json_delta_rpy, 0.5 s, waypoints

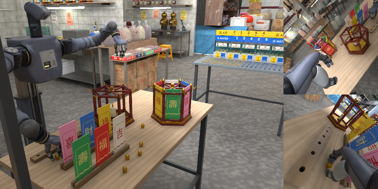R 505 -434 18, 0 0 -100, 25 97 0, 27, tips 15 26 124, 23 68 125, 6 68 125, -10 41 65, -21 39 59. L 447 338 352, 0 0 -100, -87 50 0, 40, tips 15 -19 124, 23 -75 126, 7 -74 125, -10 -41 66, -22 -39 60. Base. Camera 1222 -1136 652, -36 87 -34, 93 38 -1

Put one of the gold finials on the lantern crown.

{"right": {"position": {"x": 0.1, "y": -0.1, "z": 0.0}, "grip": 0.17, "thumb": {"thumb_x": 0.0, "thumb_y": 4.7, "thumb_z": 0.8}, "index": {"index_x": -0.1, "index_y": -6.1, "index_z": 0.8}, "middle": {"middle_x": 0.0, "middle_y": -5.4, "middle_z": 0.8}, "ring": {"ring_x": 0.0, "ring_y": -0.1, "ring_z": 0.7}, "little": {"little_x": 0.1, "little_y": -0.1, "little_z": 1.1}}, "left": {"position": {"x": 0.1, "y": -0.1, "z": -0.1}, "thumb": {"thumb_x": 0.1, "thumb_y": -0.1, "thumb_z": 0.0}, "middle": {"middle_x": 0.0, "middle_y": 0.1, "middle_z": -0.1}, "ring": {"ring_x": 0.0, "ring_y": 0.0, "ring_z": 0.2}, "little": {"little_x": 0.2, "little_y": 0.0, "little_z": 0.0}}, "base": {"forward": -0.1, "left": 0.0, "turn_left": 0.0}}
